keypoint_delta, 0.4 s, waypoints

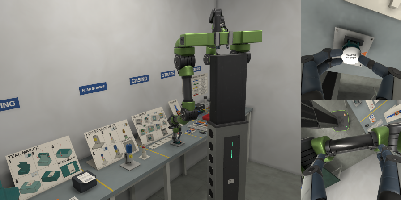R 595 21 1872, 0 100 0, -24 0 97, 126, tips 0 -75 146, 12 74 147, -12 74 147. L 202 835 1896, 2 100 3, 58 -3 82, 34, tips 0 25 129, 12 -26 131, -12 -25 131. Base. Camera 1673, -1 23 97, 100 6 0

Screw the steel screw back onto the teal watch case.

R500500500500500499500500499 L499505500492500488509499512t500492497i500505499m500505499 B500500500
